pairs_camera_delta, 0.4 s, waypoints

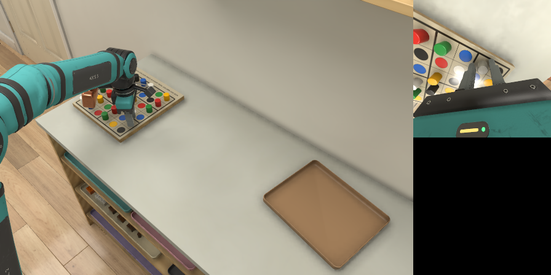R -253 -62 1217, 0 68 73, 0 73 -68, 30. Camera 886, 0 -69 -73

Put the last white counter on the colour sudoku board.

position x=-1 y=-21 z=-25 grip=+5
